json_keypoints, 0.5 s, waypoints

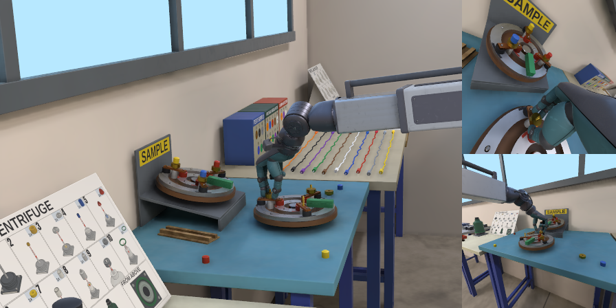R 730 -188 922, 0 0 -100, 74 -67 0, 20, tips 15 27 122, 24 62 123, 6 62 123, -9 31 79, -18 32 70. Base. Camera 368 1379 1369, 28 -94 -21, -96 -27 -4
{"arm": {"points": [729.4, -187.7, 1041.8, 714.8, -174.2, 921.8, 744.7, -201.0, 921.9], "thumb": [15.1, 27.1, 122.0], "index": [24.0, 62.2, 122.8], "middle": [6.1, 62.2, 123.2], "ring": [-8.6, 31.4, 78.6], "little": [-18.1, 31.8, 70.3]}, "base": [0.0, 0.0, 0.000]}

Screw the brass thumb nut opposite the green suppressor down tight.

{"arm": {"points": [729.6, -187.6, 1041.3, 723.2, -179.0, 921.3, 735.1, -195.9, 921.3], "thumb": [17.2, 52.2, 112.7], "index": [21.5, 49.7, 119.7], "middle": [5.9, 50.2, 117.6], "ring": [-8.4, 29.5, 71.7], "little": [-15.4, 30.9, 63.3]}, "base": [0.1, 0.1, 0.001]}
